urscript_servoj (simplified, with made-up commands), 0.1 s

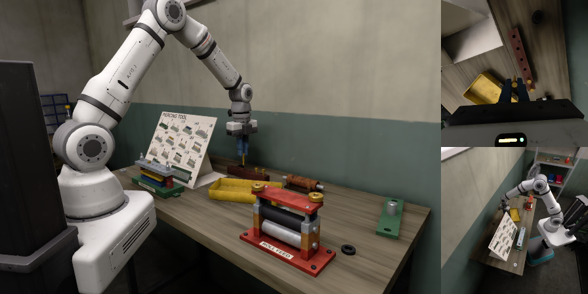R joints 36 34 100 0 46 -76, 505 -323 115, 0 0 -100, 65 -76 0, 12. Torso joints 540. Base. Camera -494 -453 402, 95 20 -25, 20 -98 -5
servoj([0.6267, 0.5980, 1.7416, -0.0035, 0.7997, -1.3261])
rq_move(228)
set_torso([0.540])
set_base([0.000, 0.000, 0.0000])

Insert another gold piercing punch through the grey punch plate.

servoj([0.6070, 0.4673, 1.8634, -0.0032, 0.8134, -1.3068])
rq_move(255)
